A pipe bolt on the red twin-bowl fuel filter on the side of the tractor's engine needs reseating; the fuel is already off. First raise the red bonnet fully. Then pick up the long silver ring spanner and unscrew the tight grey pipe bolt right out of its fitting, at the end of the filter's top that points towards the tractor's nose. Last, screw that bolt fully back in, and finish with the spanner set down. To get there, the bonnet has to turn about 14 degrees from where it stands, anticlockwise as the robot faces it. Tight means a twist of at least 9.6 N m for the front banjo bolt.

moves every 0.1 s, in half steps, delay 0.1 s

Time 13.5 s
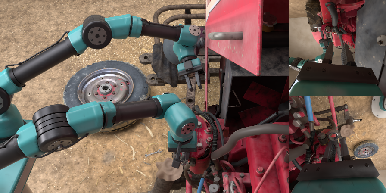C547 R511764423501600500400501508018 L529752491514534407596471504025

hold
hold
R500506500
R500502500500500500482
R500500500
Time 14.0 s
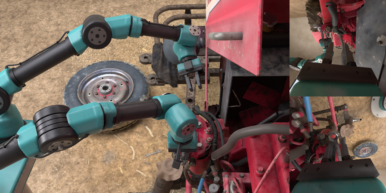C547 R511764423500600500400500508018 L529752491514534407596471504025

hold
hold
hold
R500494500
R500486500
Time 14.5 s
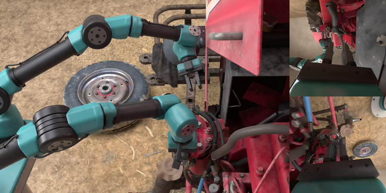C547 R511764423500600501400500508012 L529752491514534407596471504025

R500476500
R500468500
R500468500
R500474500
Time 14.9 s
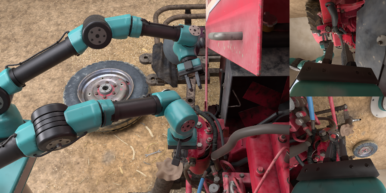C547 R511759423500600500400500508012 L529752491514534407596471504025

hold
hold
hold
R492502502504506506500
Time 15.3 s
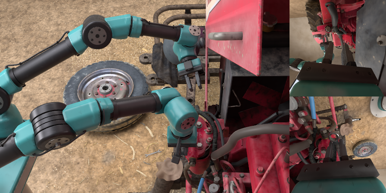C547 R511757423500600500400500508012 L529752491514534407596471504025

R480504502506512512500
R466508504508518518500
R456508507512524522500
R452508509514526524500
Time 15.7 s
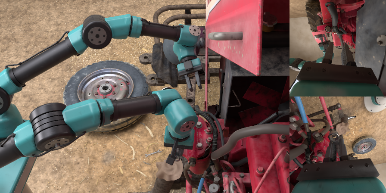C547 R505758424491599505402490518012 L529752491514534407596471504025

R452506513512526526500
R452502517512524526500
R452500519514524526500
R452496521514526524500
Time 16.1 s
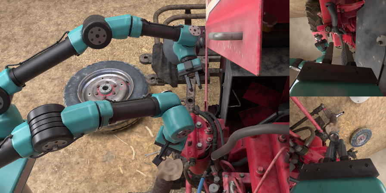C547 R495759427475595517411470535012 L529752491514534407596471504025

R454496523512526524500
R456494525512526526500
R458492527514526526500
R458488529514526524500
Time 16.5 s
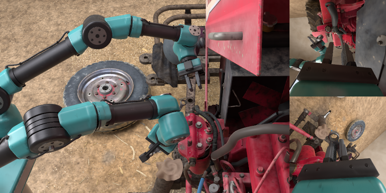C547 R485758432462587531427451547012 L529752491514534407596471504025

R460486531514524524500
R462486533514524524500
R464484535514526524500
R466482534514526524500
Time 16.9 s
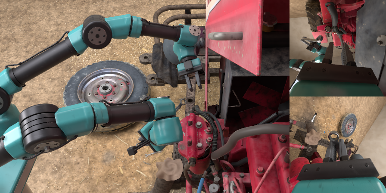C547 R477756439455576547446435554012 L529752491514534407596471504025

R469482536514526524500
R475478536514526524500
R477476538514526524500
R479476538514526524500
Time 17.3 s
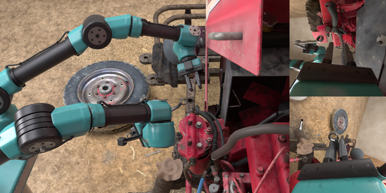C547 R470751446454562563470422555012 L529752491514534407596471504025

R481476540514526524500
R485474540514526522500
R487472540514526522500
R491472540514526522500
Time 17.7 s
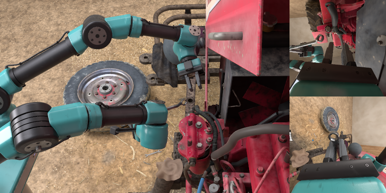C547 R466746455458548577495414551012 L529752491514534407596471504025

R495472538514526522500
R497470538514526522500
R501470538514526522500
R507472536514526522500
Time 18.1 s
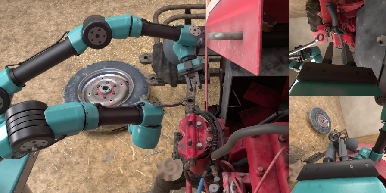C547 R465740464467533588520411541012 L529752491514534407596471504025

R512474534516526522500
R518474532516526522500
R522476530514528522500
R524476526514528520500
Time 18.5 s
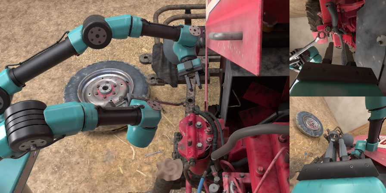C547 R468734471481518596541412525012 L529752491514534407596471504025

R528476526516528520500
R530476524516526520500
R530478520516524518500
R526482514514522516500
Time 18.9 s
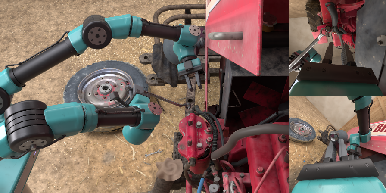C547 R474729477499506600558419505012 L529752491514534407596471504025

R520486510510516512500
R512492506
R504498502502502500500
hold
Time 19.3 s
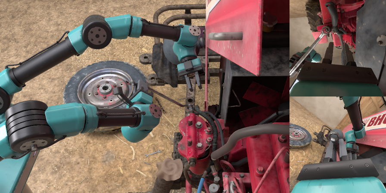C547 R478727479508500600564423495012 L529752491514534407596471504025

hold
R506500498488490500500
R512500496476480502500
R512500494470476502500
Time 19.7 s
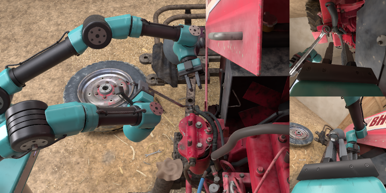C547 R479727478503505600564424502012 L529752491514534407596471504025

R506502494472478500500
R502502492482486498500
R500500490492494500500
R500500490
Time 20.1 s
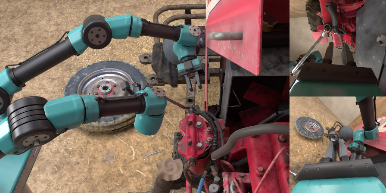C547 R480727476490522597564426524012 L529752491514534407596471504025

R500498492
R504496494
R506492496498502498500
R504494498498502496500
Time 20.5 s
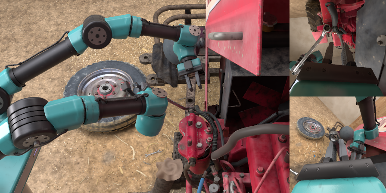C547 R480727475488522597564427524012 L529752491514534407596471504025

R502498500500504494500
R500500498510510492500
R498500496518518494500
R500500496522520494500
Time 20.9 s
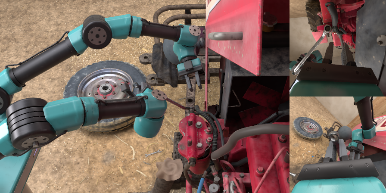C547 R480727475493517598564425518012 L529752491514534407596471504025

R500500496522518496500
R498500494520516496500
R498500494516512498500
R498500496
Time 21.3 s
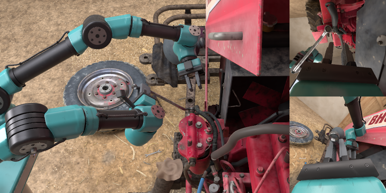C547 R480727474507503600564423498012 L529752491514534407596471504025

R498502496502502500500
hold
R498498496
R500500496
